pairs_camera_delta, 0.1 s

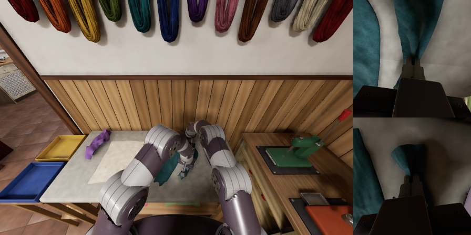R 77 178 934, -13 53 84, 93 -24 29, 5. L 67 321 761, 7 68 73, 88 30 -36, 4. Base. Camera 1625, 0 -77 -63

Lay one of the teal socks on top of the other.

R: position x=-8 y=-16 z=-15 rotation rx=-0.1 ry=+0.1 rz=+0.0 grip=-1 | L: position x=-8 y=-15 z=-15 rotation rx=-0.1 ry=-0.6 rz=+0.0 grip=+1 | base forward=+0 left=+0 turn_left=+0.0
